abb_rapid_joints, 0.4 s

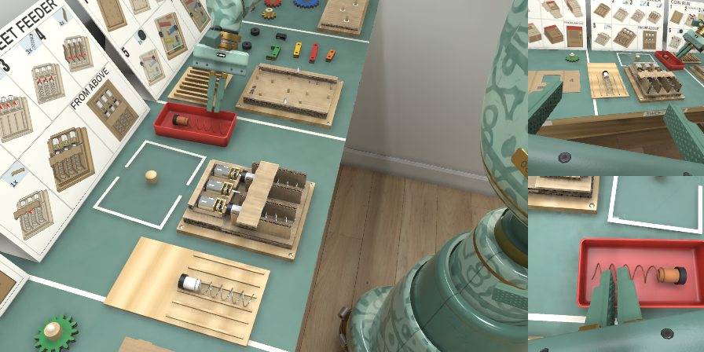R joints 39 63 -66 55 -65 56 -125, 446 -484 860, 35 47 -81, 91 -38 17, 5. L joints -27 35 -1 132 95 -39 127, 333 163 1036, 61 -75 -24, -79 -61 -10, 110. Torso joints 442. Base. Camera 611 238 1459, -24 -62 -75, -94 35 2
T_ROB_R: MoveAbsJ [38.8,62.6,-66.2,55.3,-65.0,56.4,-125.1], vmax, fine, tool0;
T_ROB_R: g_MoveTo 5.0;
T_ROB_L: MoveAbsJ [-27.3,34.9,-0.8,131.6,94.6,-39.2,126.8], vmax, fine, tool0;
T_ROB_L: g_MoveTo 110.0;
Set_torso [441.6];
Set_base [0.0,0.0,0.0];

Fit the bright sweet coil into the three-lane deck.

T_ROB_R: MoveAbsJ [43.1,69.7,-69.0,77.9,-74.0,47.9,-101.0], vmax, fine, tool0;
T_ROB_R: g_MoveTo 7.5;
T_ROB_L: MoveAbsJ [-27.3,34.9,-0.9,131.7,94.5,-39.2,126.9], vmax, fine, tool0;
